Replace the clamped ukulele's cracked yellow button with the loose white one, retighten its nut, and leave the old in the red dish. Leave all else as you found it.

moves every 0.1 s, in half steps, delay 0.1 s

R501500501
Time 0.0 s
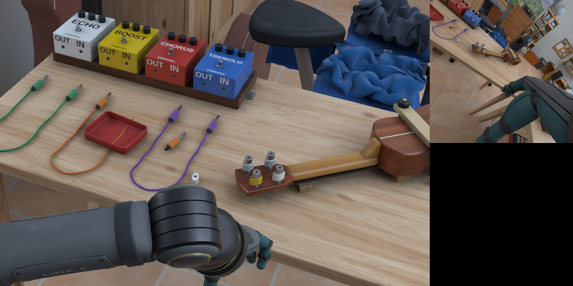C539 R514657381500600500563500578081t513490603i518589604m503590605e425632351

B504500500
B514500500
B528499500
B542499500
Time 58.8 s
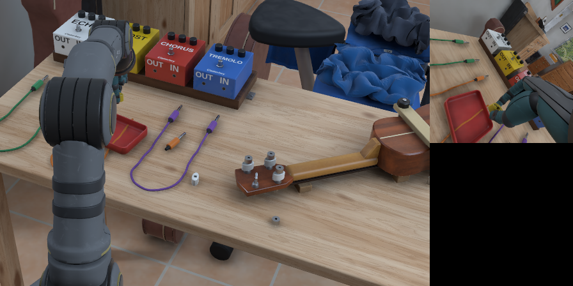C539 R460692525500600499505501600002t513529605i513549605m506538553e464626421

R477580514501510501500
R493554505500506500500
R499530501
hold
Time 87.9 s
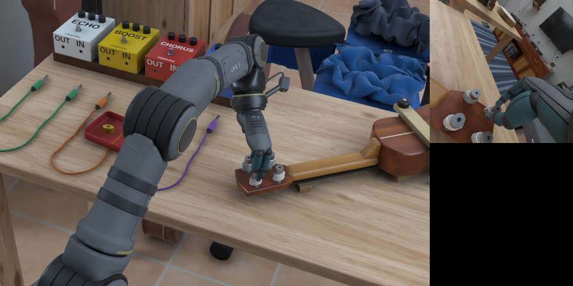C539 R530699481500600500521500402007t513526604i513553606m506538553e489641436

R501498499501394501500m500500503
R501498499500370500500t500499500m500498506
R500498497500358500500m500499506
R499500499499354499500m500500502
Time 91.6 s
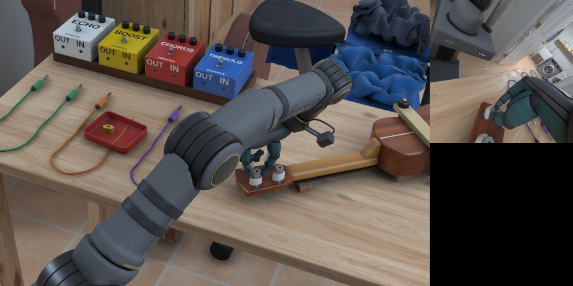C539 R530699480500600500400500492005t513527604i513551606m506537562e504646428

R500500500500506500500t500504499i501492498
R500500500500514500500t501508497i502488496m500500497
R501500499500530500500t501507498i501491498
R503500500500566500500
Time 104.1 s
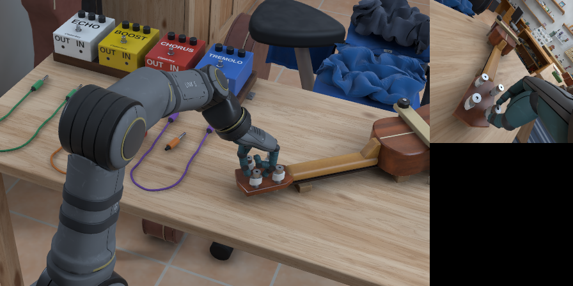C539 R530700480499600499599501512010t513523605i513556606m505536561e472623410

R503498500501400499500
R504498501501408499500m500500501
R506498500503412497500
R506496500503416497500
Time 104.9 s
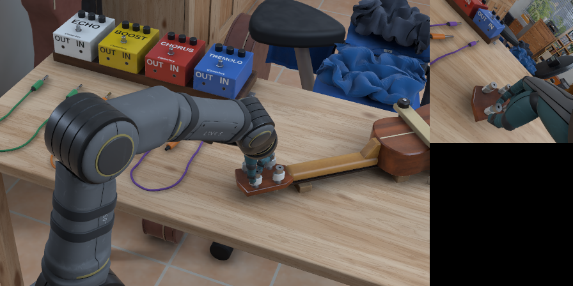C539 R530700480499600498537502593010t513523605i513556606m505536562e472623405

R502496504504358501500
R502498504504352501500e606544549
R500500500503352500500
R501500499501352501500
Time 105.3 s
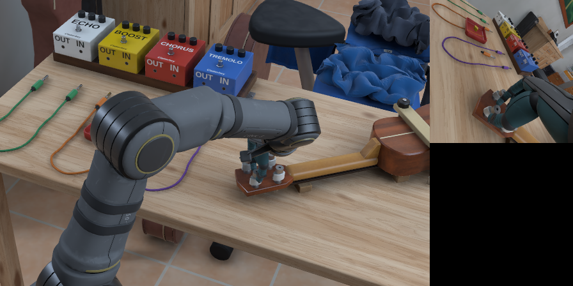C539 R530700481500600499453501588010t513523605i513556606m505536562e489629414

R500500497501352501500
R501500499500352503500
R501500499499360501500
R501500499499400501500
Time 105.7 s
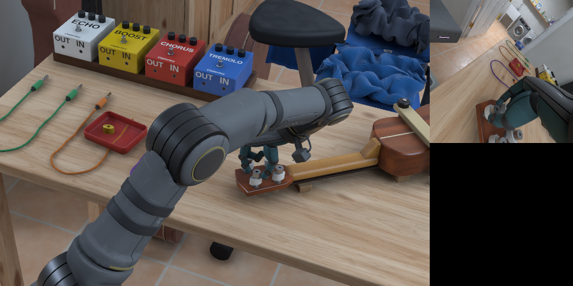C539 R530700481500600500407500536010t513523605i513556606m505536562e500638421

R501498499500444500500
R501498499500478500500
hold
hold
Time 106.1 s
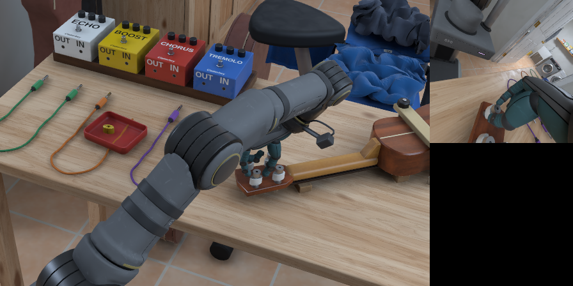C539 R530700480500600500400500493010t513523605i513556606m505536562e504645428

hold
Rt500506500i500494500
R500500500500502500500
Ri501493500
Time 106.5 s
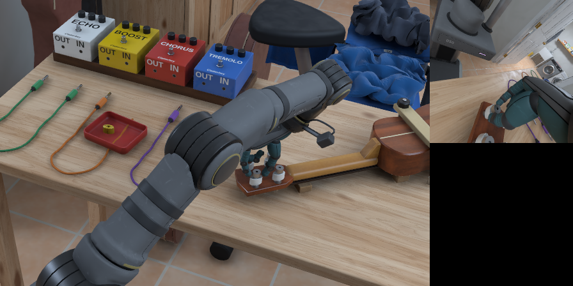C539 R530700481500600500400500492006t513526605i513553606m505536562e504645428

R501500499500504500500
Rt500505498i501494498m500500499
R501498499500506500500t501509497i501490496m500500498
R501498499500514500500t501512496i501488495m500500497
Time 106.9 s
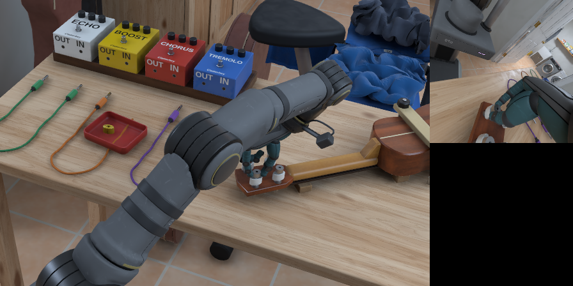C539 R530700480500600500400500494003t513528605i513550606m505536562e504645428

R501498499500530500500i502489496
R501498499500566500500m500500497
R500498500500602500500
R500498500500630500500m500500497
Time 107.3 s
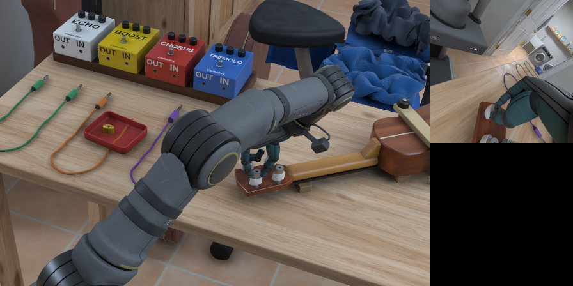C539 R530700481500600500403500523002t512528604i514550605m505536558e502640423

R501498499500644500500
R501498499501648501500
R501498499501648501500t502511496m500500497
R501498499500648500500
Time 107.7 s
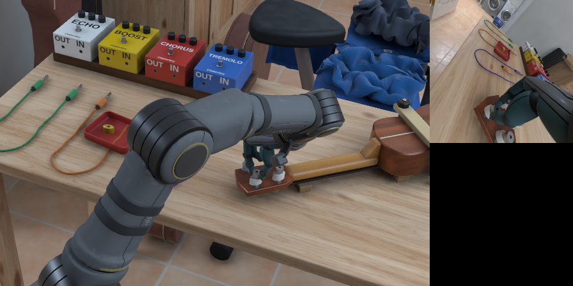C539 R530700481500600500440500580003t512528604i514549605m506536556e493631415

R501498499500646500500
R500498497500636500500
R500498497501622499500t503511497m500501499
R499498499501610499500
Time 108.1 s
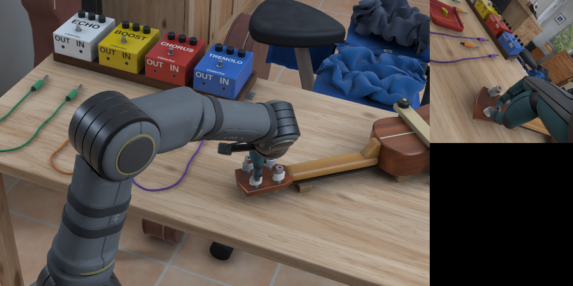C539 R530700480499600499515501599002t512529604i514550605m506537554e477624407

R500498500501600499500
R499498501501590499500
R499498504501586499500
R499498504500590497500
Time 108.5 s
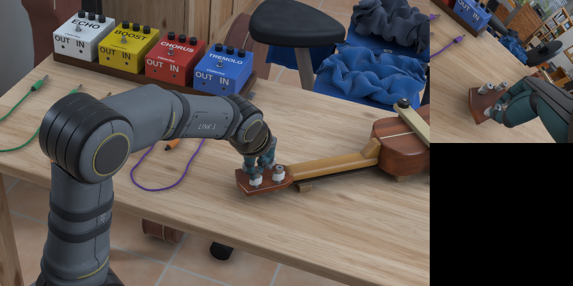C539 R530700480499600500565501576002t513530604i513552606m506538553e469622403

R500498503500598497500
R503498503498606496500t502508498m500500499
R503498503498620496500
R503498503498634496500
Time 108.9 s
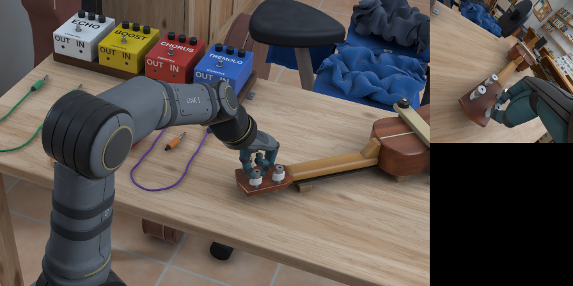C539 R529700480498600500595502532002t513530604i513552606m506538553e469622405

R503498503498642496500
R503498503497648497500
R501498501497648497500
R501498501496650499500
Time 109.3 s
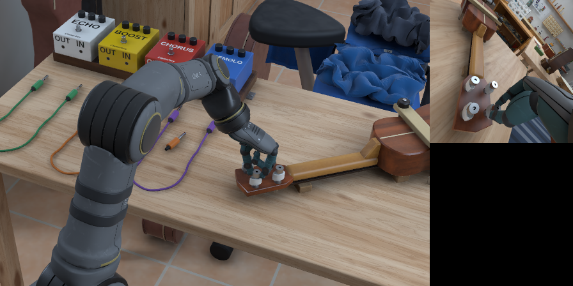C539 R530700480499600502590502457003t513529605i514550606m506538552e477626417

R501498501496648499500
R501498501494642500500t503510496
R500498500494602500500
hold
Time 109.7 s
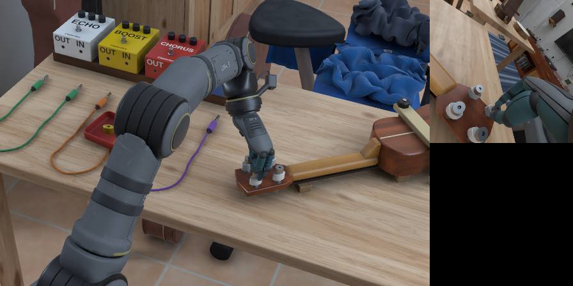C539 R530700480500600501531501405003t513529604i514550606m506538552e486637432

R500498500497524500500
hold
hold
hold
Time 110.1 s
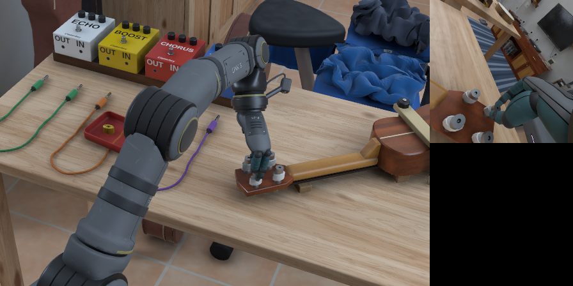C539 R530700480500600500515500401003t514529604i514550606m506538552e489641437

hold
R503498500500498500500t501505499i500494498
Rt500499500i500499500
Ri500501500
R501498499500494500500t500499500i500502500
R500498500500482500500t500498500i500502500
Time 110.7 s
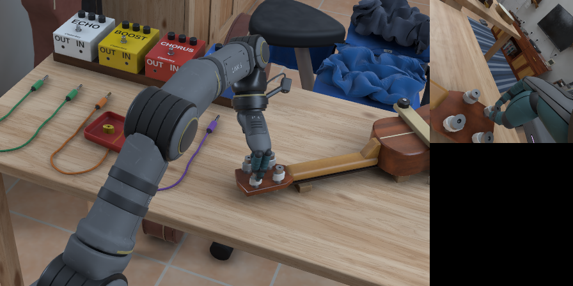C539 R530700480500600500516500401005t513527604i513552606m506538552e489641437

R500500500500462500500t500497500i500503500
R500500500500428500500
R501500499500394500500m500499504
R501498499500370500500m500498506
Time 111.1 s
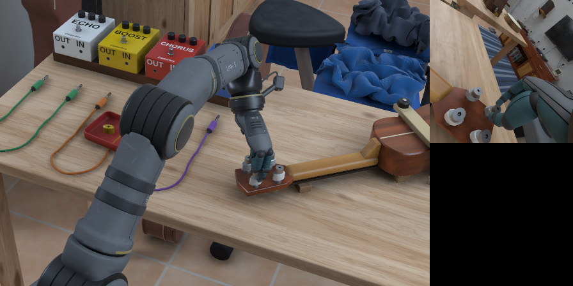C539 R530700481500600500533500406009t513525604i513555606m506538552e487638434

R500498497500358500500m500499507
R499498499500354500500t500499500m500500505
R499498499500352500500
R499500499500352500500m500500502
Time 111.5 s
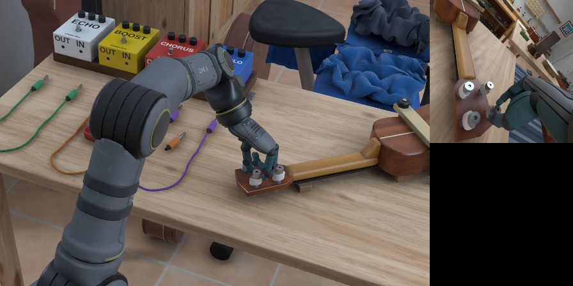C539 R530700480500600500588500452009t513524604i513555606m506536559e479628421

R499500499500354500500m500500502
R499500499501370499500
R500498500501388499500
R503498500501402499500
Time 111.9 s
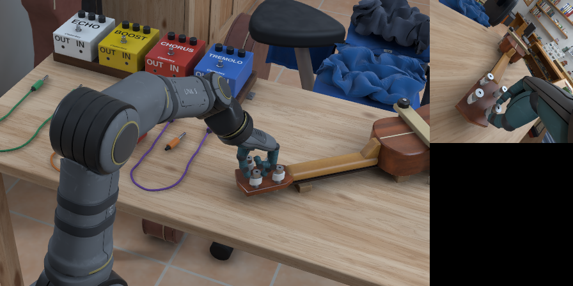C539 R529700480499600499595501530010t513523604i513555606m506536562e470623407

R504496501501410499500
R506496500501412499500
R506496502503414497500
R504498501503410500500
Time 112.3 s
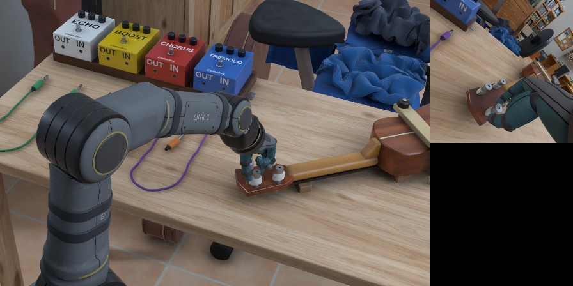C539 R529700480499600499568502573010t513523604i513556606m506536562e469622403

R503498503503396500500
R502498504503380500500
R503496505506366500500
R502496504506358500500
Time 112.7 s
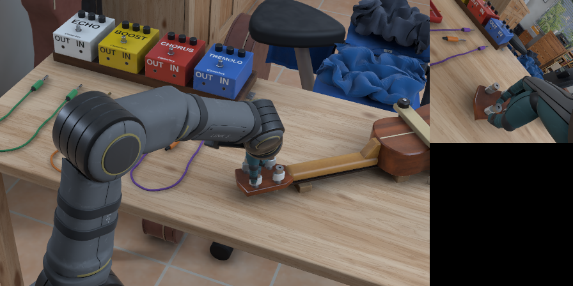C539 R530700480500600498521502598010t513523604i513556606m506536562e474623406

R501498501504354501500
R500498500501352501500e606558552
R501500499501352501500
R503500497501352501500
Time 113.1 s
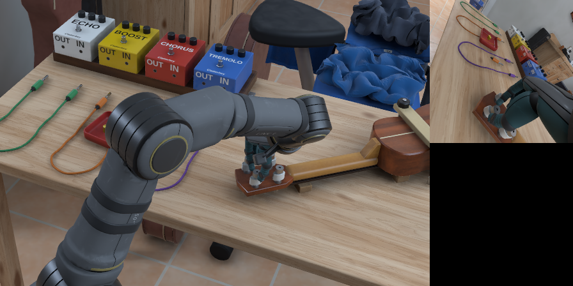C539 R530700481501600500445501583010t513523604i513556606m506536562e489629414

R503500497501352501500
R501500499499360501500
R501500499499400501500
R500498500499444501500
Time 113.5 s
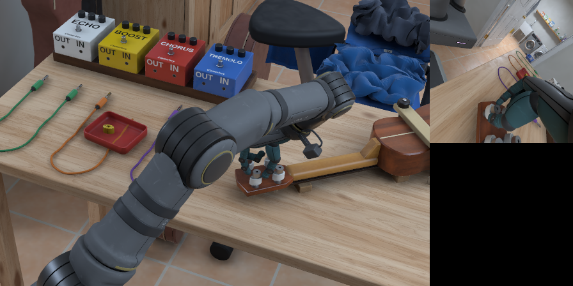C539 R530700480500600500401500517010t513523604i513556606m506536562e502641424

hold
hold
hold
hold
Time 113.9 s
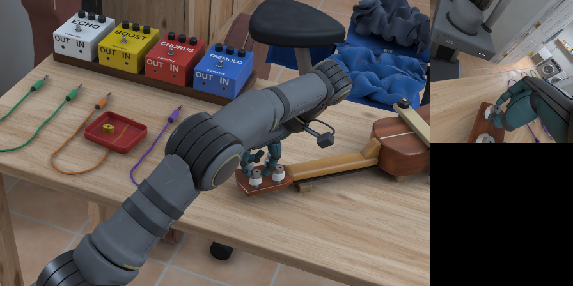C539 R530700480500600500400500492010t513523604i513556606m506536562e504646428

Rt500504500i500493499
hold
R501500499500502500500i500494500
R501500499500504500500t500504500i500501500
Rt500502499i501497499
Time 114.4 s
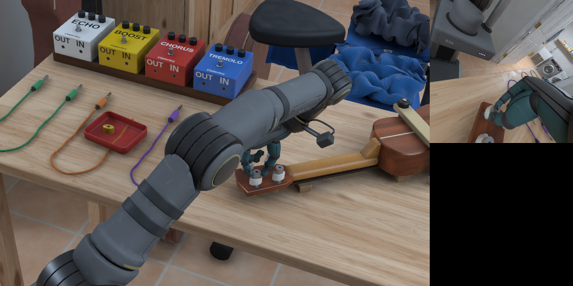C539 R530700480500600500400500492005t513526604i513551606m506536562e504646428

R500500500500506500500t500505498i501493497m500501499
R500500500500514500500t501509497i502488496m500500497
R501498499500528500500
R501498499500560500500m500500497
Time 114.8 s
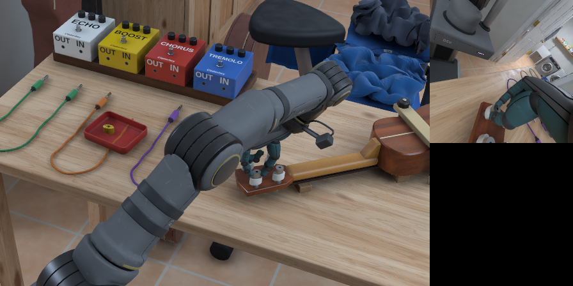C539 R530700480500600500400500498003t513527604i513550605m506537560e504644427

R503498500500592500500i501491497m500500497
R501498499500614500500
R501498499500626500500m500500497
R501498499500628500500
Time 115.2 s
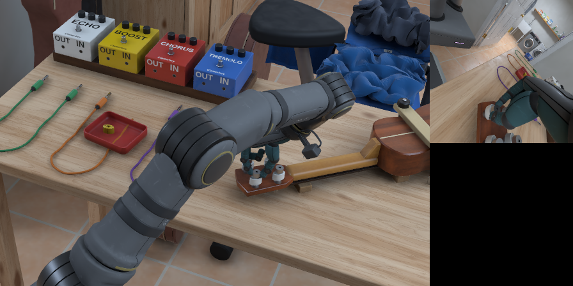C539 R530700481500600500407500536003t513527604i513550605m506537557e500638421

R501498499500630500500
R501498499500630500500m500500498
R501500499501630499500
R501500499501628499500
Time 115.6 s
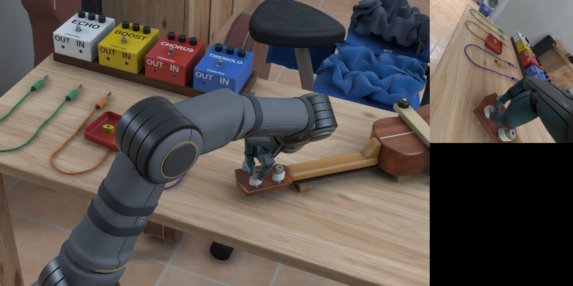C539 R530700481500600499453501588003t513527604i513549605m506537555e488628412

R501500499501626499500t502509497m500501499
R501498499500618500500
R501498499500606500500
R500498500501598499500
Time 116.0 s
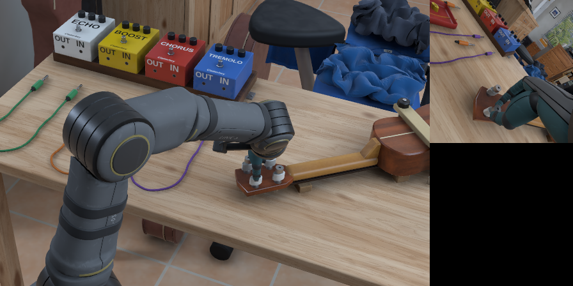C539 R530700480500600499522501598003t512528604i513550605m506537553e474623405

R500498500501590499500
R499498501501588499500
R500498500501586499500
R501498501500586497500
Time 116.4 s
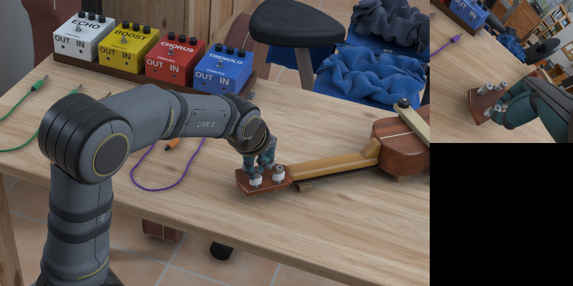C539 R530700480499600500568501574003t512529603i513551605m506538553e469622403

R503498500498588496500t503506498m500500499
R504498498498590496500t502505499
R504498498498584496500
R503498500498568496500i502488496
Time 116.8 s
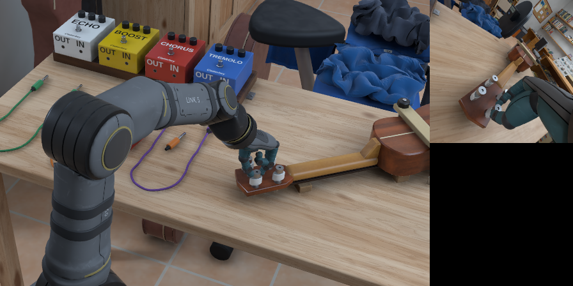C539 R530700480499600500594501534002t513530603i513551605m506538553e470623406

R503498500497550497500
R503498500499538499500
R500498500499532499500
R500500500499530499500t503508498
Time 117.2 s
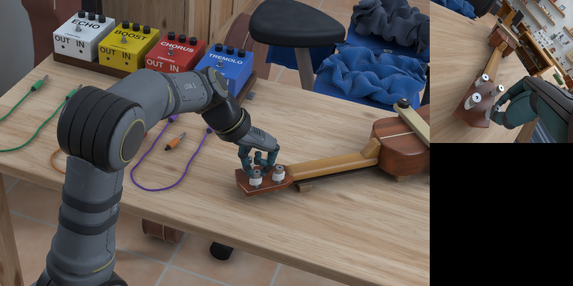C539 R530700480500600500600500502003t512528604i513550605m506538552e473624411

R500500500499534499500
R500500500500552500500
R500498500500564500500
R500498500500488500500
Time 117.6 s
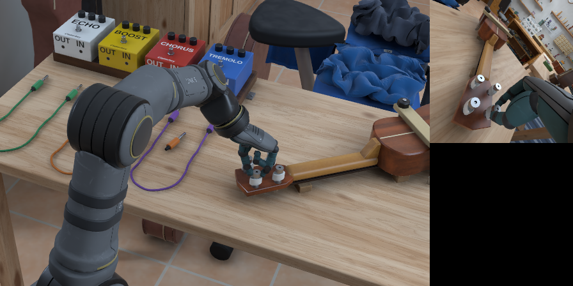C539 R530700480500600500598500483003t512528604i514550605m506538552e475625414

hold
hold
hold
hold
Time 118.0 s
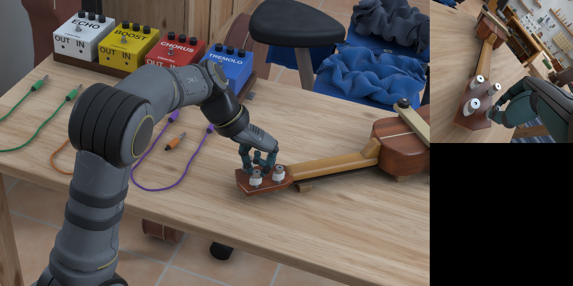C539 R530700481500600501599500485003t515528604i513550605m506538552e475625414

R501500499500502500500
hold
hold
hold
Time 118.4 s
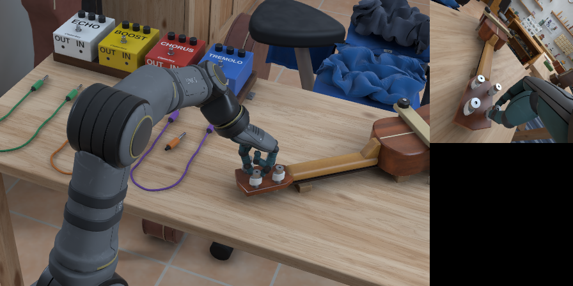C539 R530700481500600501599500486003t515528604i513550605m506538552e475625414

R501500499500500500500
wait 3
R501498499497496500500t499506498i501492497
R500498497497494500500t500502499i501497499
Rt500499500i500501500
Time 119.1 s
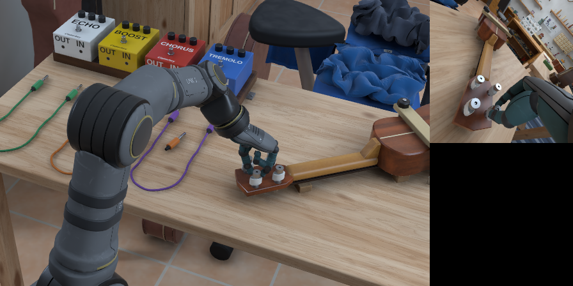C539 R530700481500600501599500486003t515528604i513550605m506538552e475625413

R500496497t500499500i500501500
R501488499t500498500i499501500
R501476499t500498500i500502500
R500452500t500495500i500505500m500500501
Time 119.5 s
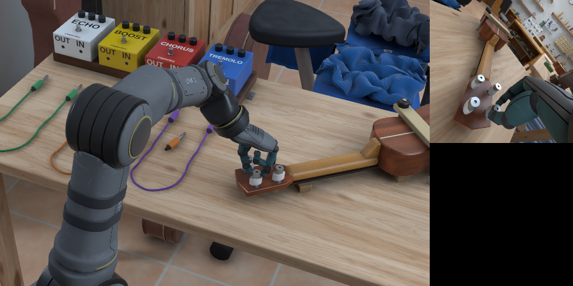C539 R530699480500600500599500488006t515527604i513552605m506538552e475625413

R497430497t499490500i500511500m500499504
R492412488t499489500i500511500m500498506
R483406477t498491500m499498506
R477414469i500504500m499500505
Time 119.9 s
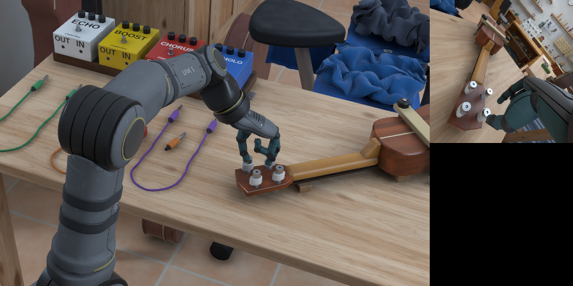C539 R529688479500600500599500488020t514517604i513563605m506536557e471623409

R475432467499500501500m500501504
R483458477m500501503
R491478486
hold
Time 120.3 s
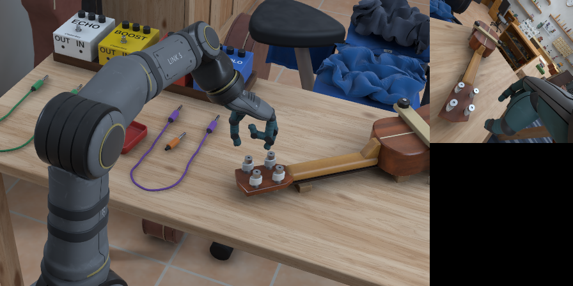C539 R526678475500600500599500488025t513513604i513565605m505536561e467622404

hold
hold
hold
hold
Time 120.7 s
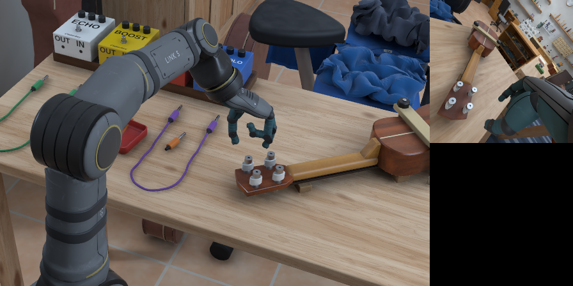C539 R525677475500600500599500488025t513513604i513565605m505536562e466622404

hold
hold
hold
hold
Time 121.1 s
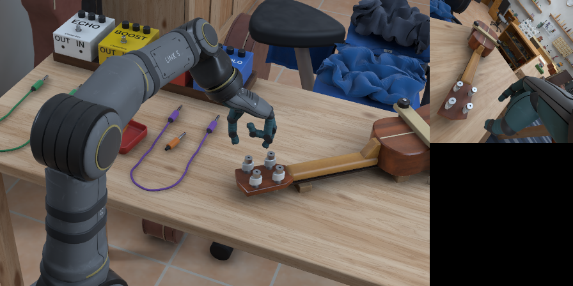C539 R525677475500600500599500488025t513513604i513565605m505536562e466622404

hold
hold
hold
hold
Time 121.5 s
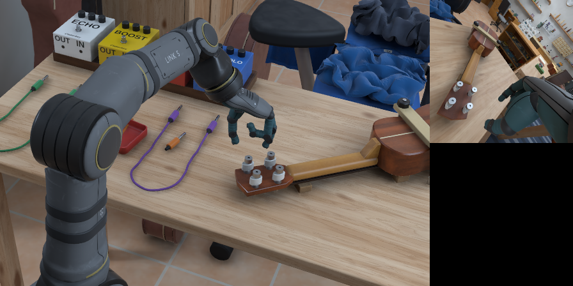C539 R525677475500600500599500488025t513513604i513565605m505536562e466622404

done
